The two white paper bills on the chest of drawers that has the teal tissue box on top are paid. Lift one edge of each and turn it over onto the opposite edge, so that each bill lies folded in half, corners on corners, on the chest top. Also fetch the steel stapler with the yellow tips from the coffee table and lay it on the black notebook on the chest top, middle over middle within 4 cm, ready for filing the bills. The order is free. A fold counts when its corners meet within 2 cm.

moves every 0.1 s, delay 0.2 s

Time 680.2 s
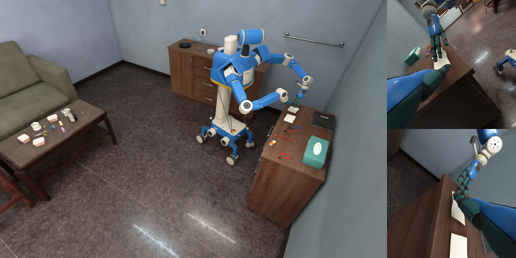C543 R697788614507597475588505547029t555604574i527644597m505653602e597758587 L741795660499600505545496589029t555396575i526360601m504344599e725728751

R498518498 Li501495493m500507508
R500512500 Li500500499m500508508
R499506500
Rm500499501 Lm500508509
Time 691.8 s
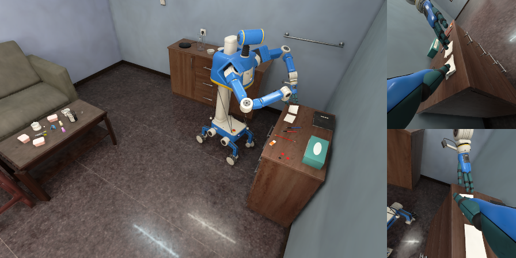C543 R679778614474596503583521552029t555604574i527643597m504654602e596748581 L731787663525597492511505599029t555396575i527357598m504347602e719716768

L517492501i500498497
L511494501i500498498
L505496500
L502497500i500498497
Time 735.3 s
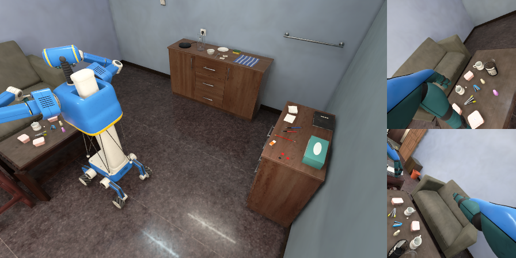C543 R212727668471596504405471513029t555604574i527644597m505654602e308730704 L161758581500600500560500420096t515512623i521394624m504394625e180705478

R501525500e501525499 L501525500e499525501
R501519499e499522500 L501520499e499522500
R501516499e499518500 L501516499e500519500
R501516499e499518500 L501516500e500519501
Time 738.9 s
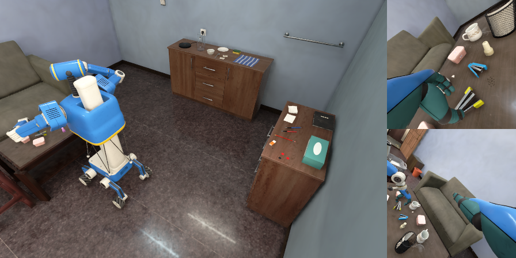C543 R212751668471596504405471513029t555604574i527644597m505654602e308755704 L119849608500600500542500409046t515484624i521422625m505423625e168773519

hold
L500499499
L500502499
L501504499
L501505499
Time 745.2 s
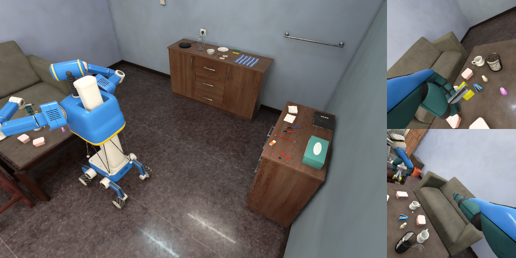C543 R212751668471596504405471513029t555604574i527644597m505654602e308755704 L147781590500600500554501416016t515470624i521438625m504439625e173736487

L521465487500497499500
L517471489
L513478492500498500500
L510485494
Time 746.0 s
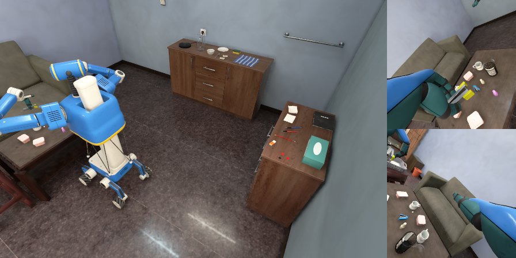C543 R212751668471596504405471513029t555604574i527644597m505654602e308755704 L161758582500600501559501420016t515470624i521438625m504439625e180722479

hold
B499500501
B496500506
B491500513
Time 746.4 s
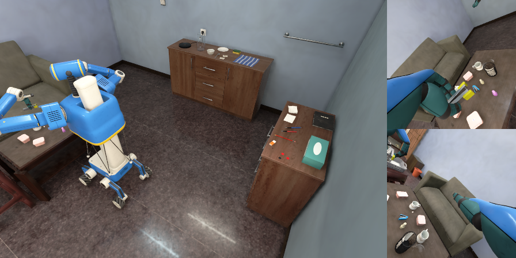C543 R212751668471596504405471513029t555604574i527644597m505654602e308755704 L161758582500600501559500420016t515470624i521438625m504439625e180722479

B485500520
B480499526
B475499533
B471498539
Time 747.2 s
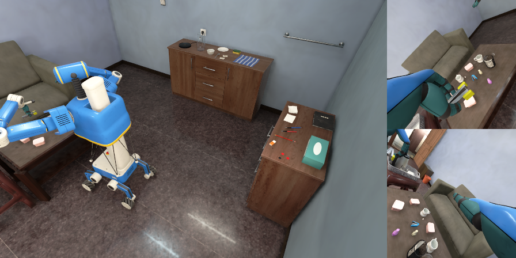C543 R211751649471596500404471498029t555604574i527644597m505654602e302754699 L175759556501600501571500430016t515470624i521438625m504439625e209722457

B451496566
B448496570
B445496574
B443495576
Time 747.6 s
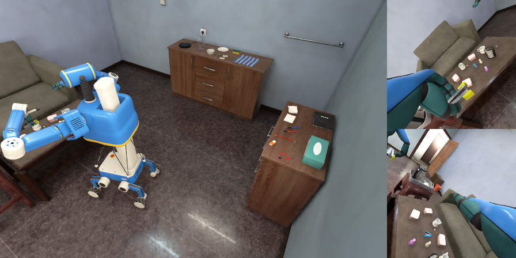C543 R216751625471596494406471481029t555604574i527644597m505654602e295754691 L196759528500600501583500444016t515470624i521438625m504439625e248722437

B441495579
B440494581
B439494583
L501498502499500500500 B438494584
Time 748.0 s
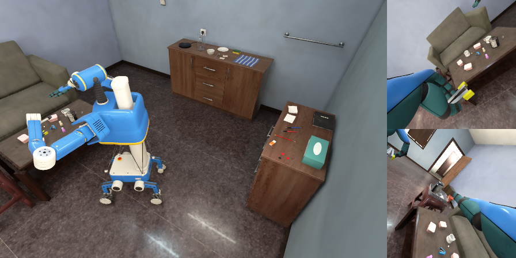C543 R227751597473596488413471460029t555604574i527644597m505654602e289754680 L231759498500600501593500464016t515470624i521438625m504439625e302722422

B439495583
B438495584
B437494584
B438494583
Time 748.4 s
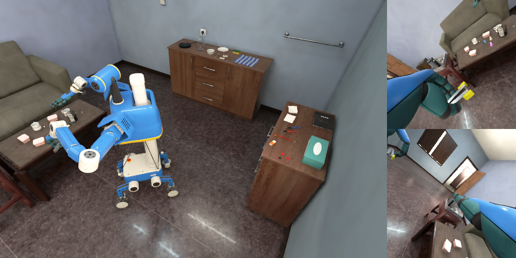C543 R246751571477596482426471439029t555604574i527644597m505654602e286755666 L275758476500600500599500489016t515470624i521438625m504439625e362722420

B441495580
B441495579
B445495575
B447496572
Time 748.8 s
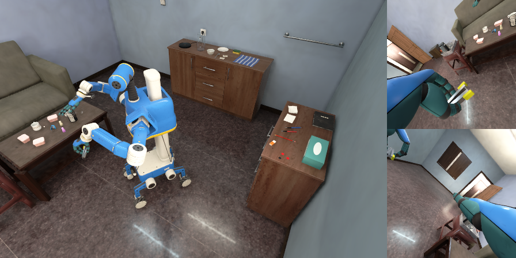C543 R272751550483596477444471423029t555604574i527644597m505654602e286755652 L323758465500600500599500514016t515470624i521438625m504439625e422722433

B449496569
B453497563
B456497560
B459497555
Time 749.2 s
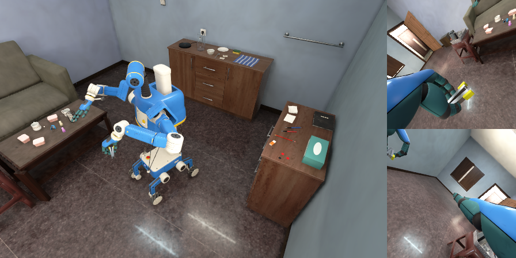C543 R297751538488596473462471412029t555604574i527644597m505654602e289755641 L366758466500600500594500535016t515470624i521438625m504439625e470722457

B463497550
B467498544
B473499537
B477499531
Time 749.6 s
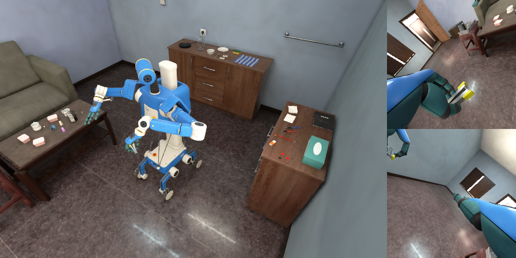C543 R318751533493596472478471407029t555604574i527644597m505654602e292755632 L398758474500600500586500551016t515470624i521438625m504439625e502722482

B482500524
B487500518
B492500511
hold
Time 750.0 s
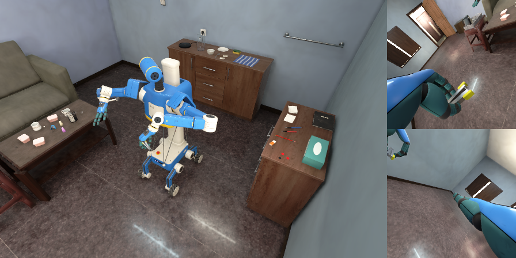C543 R331751531496596471487471405029t555604574i527644597m505654602e295755628 L416758480500600500581500559016t515470624i521438625m504439625e519722498

B500502504
B500507509
B500512516
B500518523
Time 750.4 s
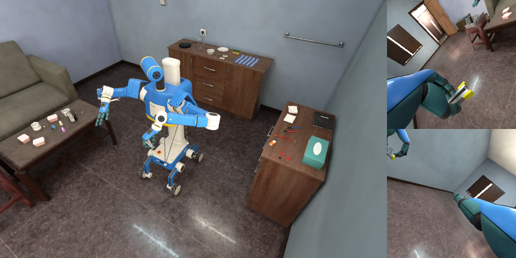C543 R333751531497596471489471405029t555604574i527644597m505654602e296755626 L420758482500600500579500561016t515470624i521438625m504439625e523722502

B499523530
B499527535
B499532542
B498536548
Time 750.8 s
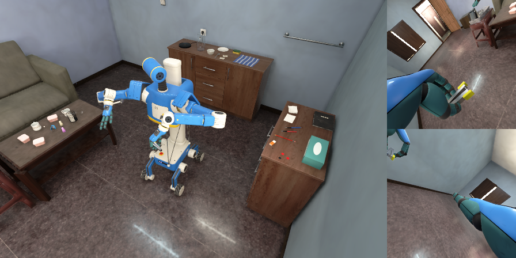C543 R345751521499596471495471405029t555604574i527644597m505654602e302754613 L434758478500600500575500566016t515470624i521438625m504439625e536722505

B498540554
B498543559
B497547564
B496551568
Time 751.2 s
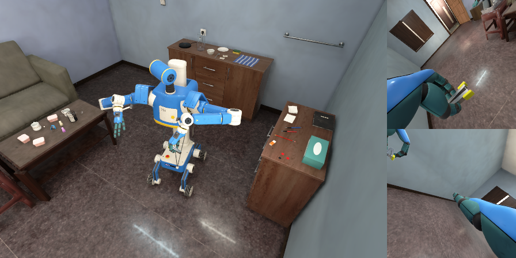C543 R372751502503596471509471405029t555604574i527644597m505654602e316754588 L467758473500600500565500576016t515470624i521438625m504439625e564722514

B496554572
B496556576
B496558579
B495561581
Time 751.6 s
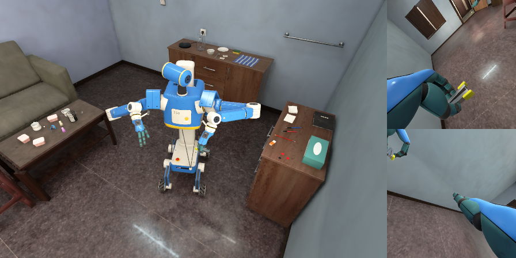C543 R415751483509596472528471409029t555604574i527644597m505654602e342754556 L514758474500600500548500588016t515470624i521438625m504439625e600722534

B495562583
B495563584
B495563585
B495563585
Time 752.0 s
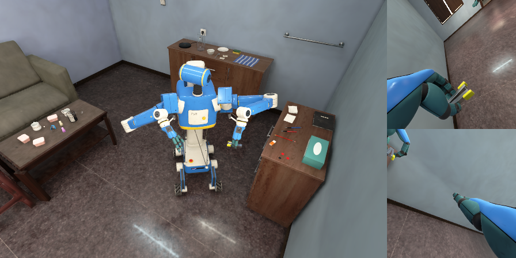C543 R470751472515596475549471418029t555604574i527644597m505654602e382754526 L568758487500600500526500597016t515470624i521438625m504439625e637722566

B495561583
B495561583
B495561582
B495559579
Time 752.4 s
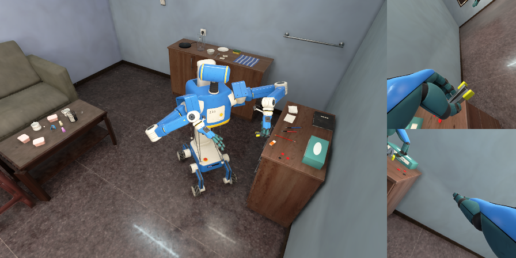C543 R529751476521596480569471433029t555604574i527644597m505654602e430754505 L620759515500600500500500600016t515470624i521438625m504439625e666722609

B495557576
B496554573
B497551569
B497548565
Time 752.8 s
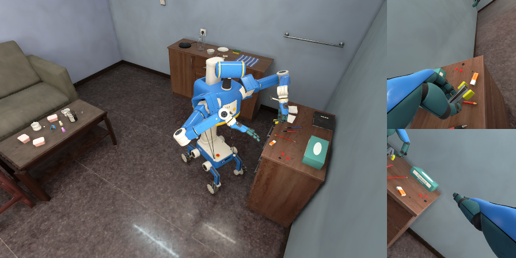C543 R582751493525596485583471452029t555604574i527644597m505654602e479754497 L661759553500600500476500597016t515470624i521438625m504439625e683722655

B497546561
B497542557
B498537551
B499533545
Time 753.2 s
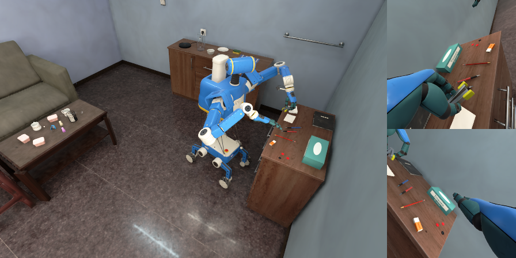C543 R621751517527596491591471469029t555604574i527644597m505654602e520754500 L687759591500600500457500590016t515470624i521438625m504439625e688722696

B499529538
B499524532
B499519526
B500514519
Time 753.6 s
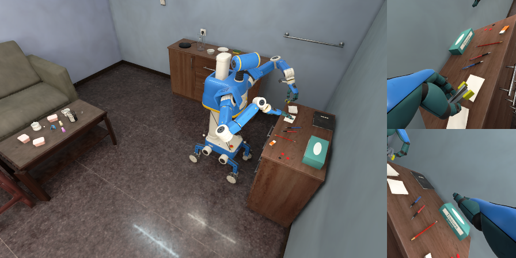C543 R646751538529596494594471482029t555604574i527644597m505654602e547755507 L701759621500600500445500583016t515470624i521438625m504439625e687722724

B500509513
B500504506
hold
hold
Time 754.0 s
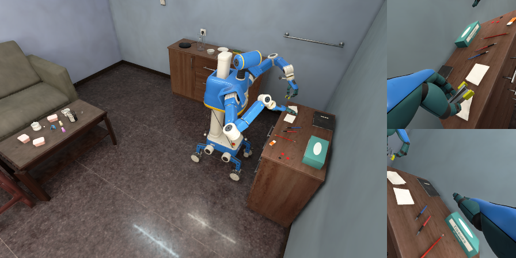C543 R656751548529596496595471488029t555604574i527644597m505654602e559755511 L705758634500600500440500580016t515470624i521438625m504439625e685722736

L506500494
L515502489500498500500
L527504480500497500500
L535505473500497500500
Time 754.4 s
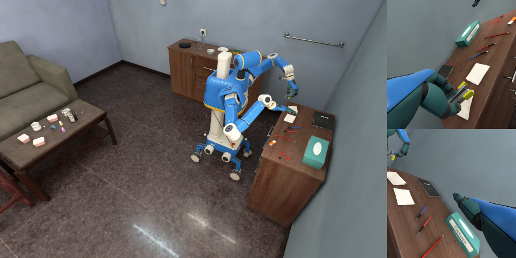C543 R655751548529596496595471488029t555604574i527644597m505654602e560755511 L705758633500600500440500580016t515470624i521438625m504439625e686723736

L541507468500496500500
L543507467500496499500
L544507466500496499500
L544507466500496499500t502489498i500506498
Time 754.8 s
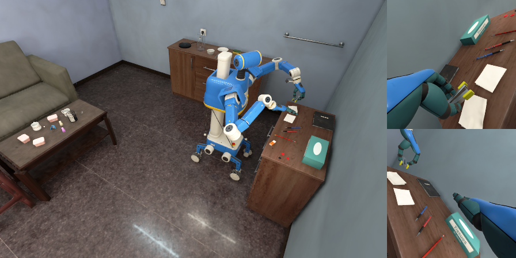C543 R656751548529596496595471489029t555604574i527644597m505654602e560755511 L719761624499600500436499577016t515470624i521438625m504439625e695729724

L545507466500495499500e515509456
L545507465499495499500e512506456
L545507465499495499500e510505453
L545507466499496499500e507506452
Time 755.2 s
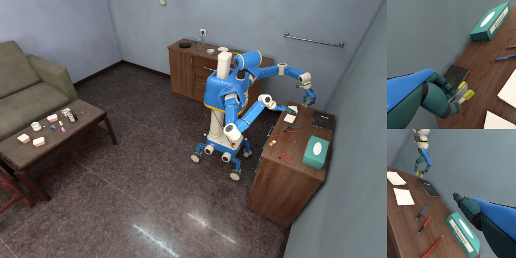C543 R656751548529596496595471488029t555604574i527644597m505654602e560755511 L737765610499600501432499573016t515470624i521438625m504440625e703734707

L545507466500496499500e504504448
L544508467500496498500e501501447
L538513471499496498500
L530521478499497499500
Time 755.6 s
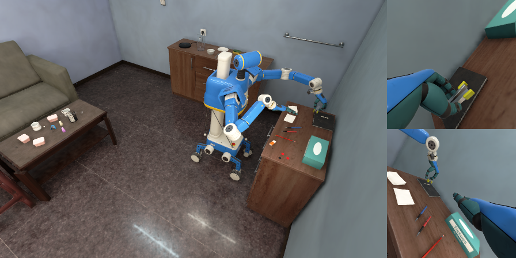C543 R656751548529596496595471489029t555604574i527644597m505654602e560755511 L755769596499600501427499569016t516470625i521438625m504440625e706736688

L517528488
L508528495
L502523500
L500515502
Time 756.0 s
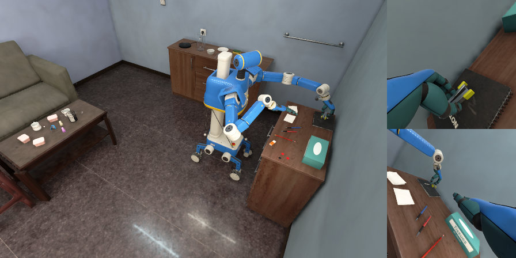C543 R656751547529596496595471488029t555604574i527644597m505654602e559754511 L768777587499600501425499566016t516470625i521438625m504440625e705739672

L499507502
L499502501500499499500
hold
hold
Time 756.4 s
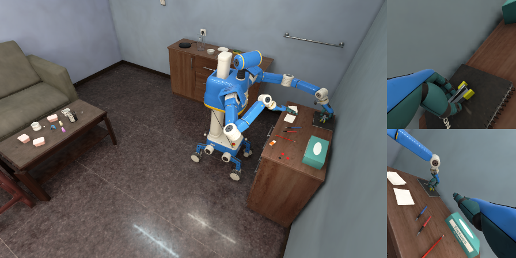C543 R656751548529596496595471488029t555604574i527644597m505654602e559754511 L768785586500600500425499566016t516470625i521438625m504440625e705743672

L499497501
hold
hold
L500497503
hold
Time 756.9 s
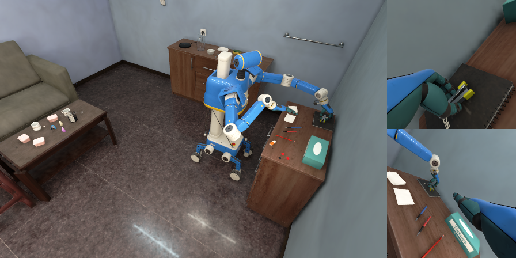C543 R656751548529596496595471488029t555604574i527644597m505654602e559754511 L768785586500600501424500565016t516470625i521438625m504440625e705743672

Lt500489497m500504499
hold
hold
L499499501
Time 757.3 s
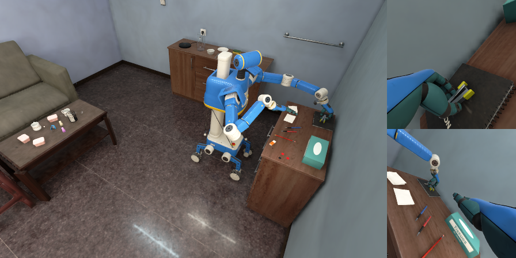C543 R656751548529596496595471488029t555604574i527644597m505654602e559754511 L769785587500600500424500565016t515470625i521438625m504439625e705743673

L499501501
L499503501
L500503501
L500503501
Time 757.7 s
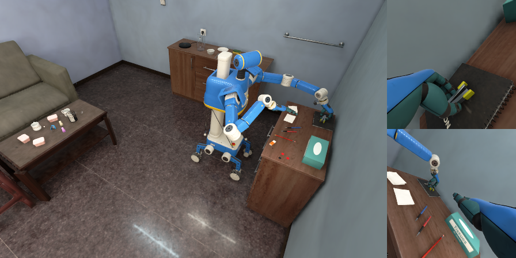C543 R656751548529596496595471488029t555604574i527644597m505654602e559754511 L769785587500600501424500565016t515470624i521438625m504439625e705743673

L499503501
L499498502
hold
hold
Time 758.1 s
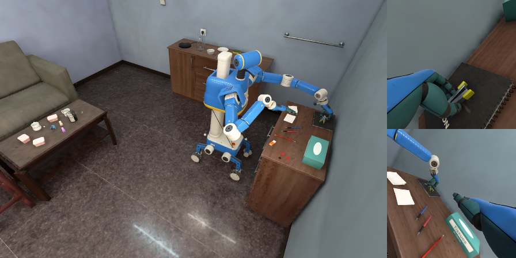C543 R655751548529596496595471488029t555604574i527644597m505654602e559754511 L769786587500600500424500565016t515469624i521438625m504439625e705744673

hold
hold
hold
Lt501494498i500504499m500503499
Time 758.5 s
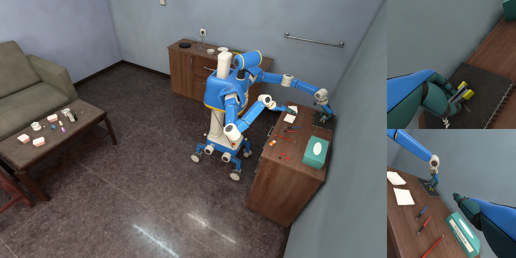C543 R656751548529596496595471488029t555604574i527644597m505654602e559754511 L769786587500600501424500565016t515469624i521438625m504439625e705743673

Lt500499500i500501500m500501500
Lt500501500i500498500m500498500
Lt500503500i500496500m500496500
Lt500505499i500493499m500491499
L500499501t500512499i500487499m500484499
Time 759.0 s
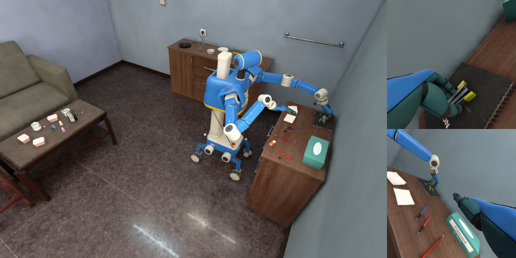C543 R655751548529596496595471488029t555604574i527644597m505654602e559754511 L769786587500600500424500565023t515474625i522434626m504437626e705743673

Lt501512499i499486499m500487499
Lt500506500i499494500m500494500
Lt500500501i500501500
Lt500498500
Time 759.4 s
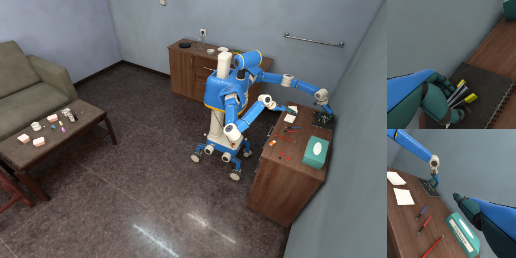C543 R656751548529596496595471488029t555604574i527644597m505654602e559754511 L769786587500600501424500565049t515485624i521420625m504422625e705743673

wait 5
L499499501
L499500500
hold
hold
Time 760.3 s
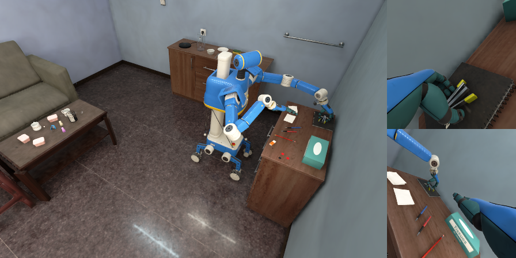C543 R656751548529596496595471488029t555604574i527644597m505654602e559754511 L769786587500600500424500565046t515484624i521423625m504422625e705743673

L499490501
L499480501
L498465502
L495457504
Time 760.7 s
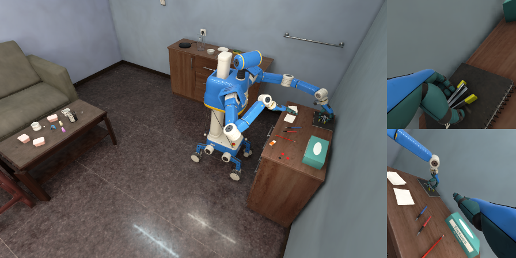C543 R656751548529596496595471488029t555604574i527644597m505654602e559754511 L769784587500600500424500565046t515484624i521423625m504422625e705743673

L486453509
L476455515
L470462520
L468470520e501486529
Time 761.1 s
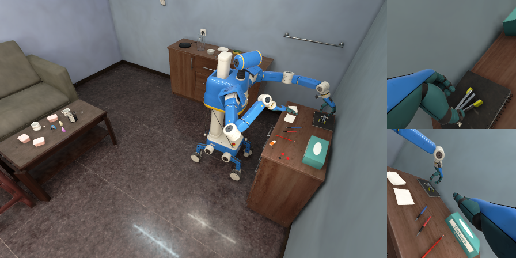C543 R656751547529596496595471488029t555604574i527644597m505654602e559754511 L765768589500600500424500565046t515484624i521423625m504422625e705737674

L471477517
L476482514
L483486511
L488490508
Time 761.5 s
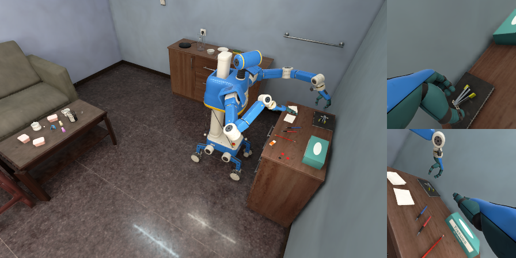C543 R655751548529596496595471488029t555604574i527644597m505654602e559754511 L753757596501600500424501565046t515484624i521423625m504422625e706731686

L493494505
hold
hold
hold
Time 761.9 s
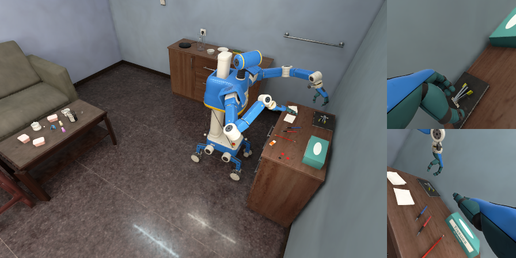C543 R656751548529596496595471488029t555604574i527644597m505654602e559754511 L749754598501600500424500565046t515484624i521423625m504422625e705730690

hold
hold
hold
hold
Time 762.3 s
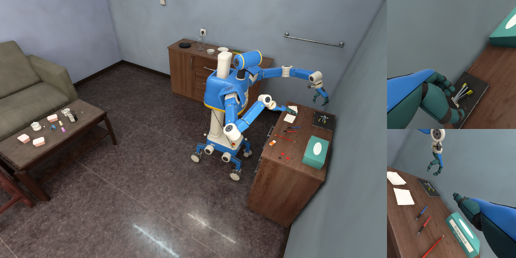C543 R656751548529596496595471488029t555604574i527644597m505654602e559754511 L749754598500600500424500565046t515484624i521423625m504422625e705729690

hold
hold
hold
hold
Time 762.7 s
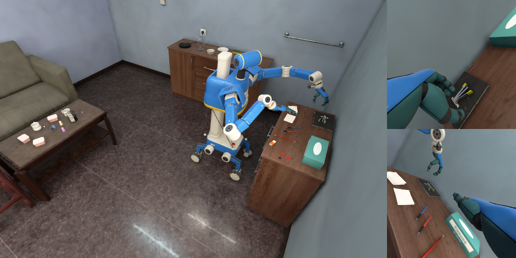C543 R656751548529596496595471488029t555604574i527644597m505654602e559754511 L749754598500600500424500565046t515484624i521423625m504422625e705729690

done
